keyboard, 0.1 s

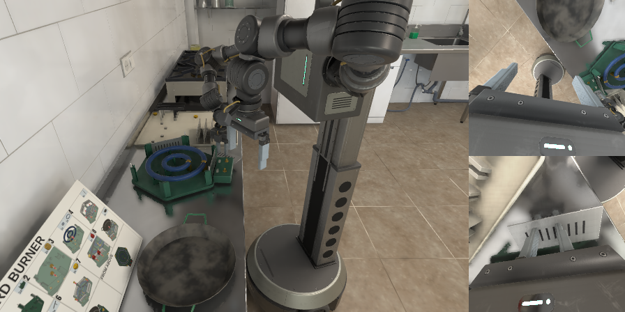R -67 775 1232, 0 100 0, 84 0 -54, 34. L 27 407 635, 0 100 0, -62 0 78, 110. Base. Camera 790, -1 54 84, 100 1 0

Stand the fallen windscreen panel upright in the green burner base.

R> d7
